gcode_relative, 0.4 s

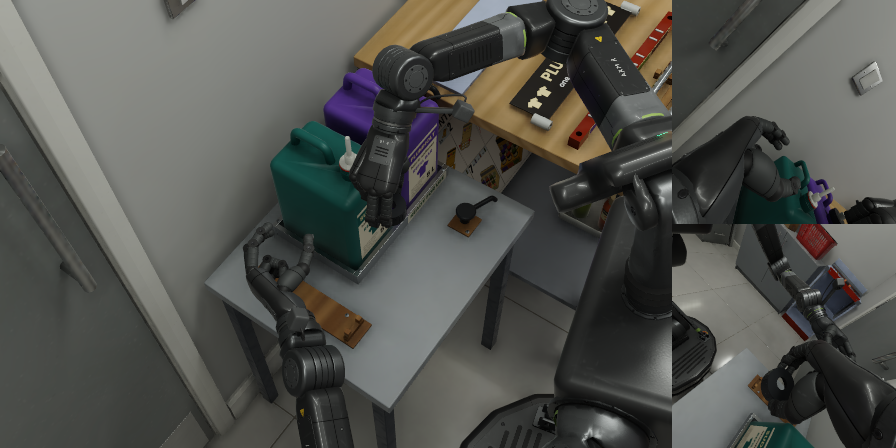R 443 -139 310, 0 0 -100, -1 100 0, 43, tips 15 17 125, 24 75 125, 6 75 126, -10 43 56, -22 42 51. L 562 -14 330, 13 -99 0, -99 -13 0, 50, tips 15 -14 124, 24 -79 126, 6 -80 126, -10 -40 66, -21 -39 60. Base. Camera 127 541 1397, 29 -47 -83, -91 -41 -8

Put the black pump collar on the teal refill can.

T1 G91 G1 X48.7 Y-38.7 Z53.9 A-0.1 B-0.1 C10.4 S28.0
T2 G91 G1 X0.0 Y0.0 Z0.0 A0.0 B0.0 C0.0 S50.4
